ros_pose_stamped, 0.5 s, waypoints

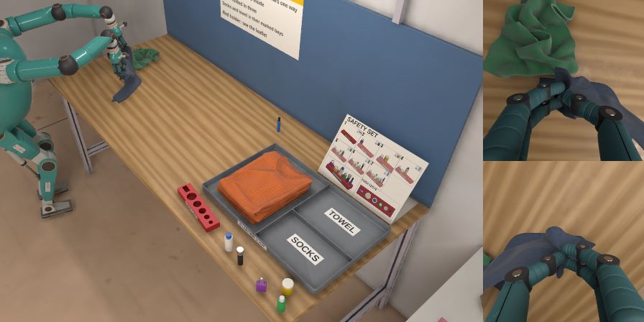R 611 -221 151, 16 0 -99, -62 -78 -10, 0, tips 0 -6 143, 12 6 145, -12 6 145. L 687 61 155, 26 -2 -97, 27 -96 9, 0, tips 0 5 142, 12 -6 144, -12 -7 144. Base. Camera 300 -2466 1488, 30 67 -68, 91 -42 -1
right_pose: {position: {x: 0.6107, y: -0.2214, z: 0.1506}, orientation: {x: -0.939, y: 0.333, z: -0.076, w: 0.025}}
right_gripper: {position: 0.0000}
right_thumb: {thumb_x: 0.0000, thumb_y: -0.0056, thumb_z: 0.1426}
right_index: {index_x: 0.0115, index_y: 0.0055, index_z: 0.1445}
right_middle: {middle_x: -0.0115, middle_y: 0.0062, middle_z: 0.1448}
left_pose: {position: {x: 0.6869, y: 0.0611, z: 0.1547}, orientation: {x: 0.981, y: 0.142, z: 0.126, w: 0.029}}
left_gripper: {position: 0.0000}
left_thumb: {thumb_x: 0.0000, thumb_y: 0.0047, thumb_z: 0.1416}
left_index: {index_x: 0.0115, index_y: -0.0060, index_z: 0.1444}
left_middle: {middle_x: -0.0115, middle_y: -0.0066, middle_z: 0.1441}
base: {forward: 0.0000, left: 0.0000, turn_left: 0.000}

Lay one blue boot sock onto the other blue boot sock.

right_pose: {position: {x: 0.6281, y: -0.2293, z: 0.1409}, orientation: {x: -0.940, y: 0.327, z: -0.096, w: 0.029}}
right_thumb: {thumb_x: 0.0000, thumb_y: 0.0094, thumb_z: 0.1344}
right_index: {index_x: 0.0115, index_y: -0.0072, index_z: 0.1384}
right_middle: {middle_x: -0.0115, middle_y: -0.0066, middle_z: 0.1387}
left_pose: {position: {x: 0.7077, y: 0.0505, z: 0.1479}, orientation: {x: 0.974, y: 0.149, z: 0.165, w: 0.039}}
left_thumb: {thumb_x: 0.0000, thumb_y: -0.0075, thumb_z: 0.1351}
left_index: {index_x: 0.0115, index_y: 0.0054, index_z: 0.1392}
left_middle: {middle_x: -0.0115, middle_y: 0.0037, middle_z: 0.1396}
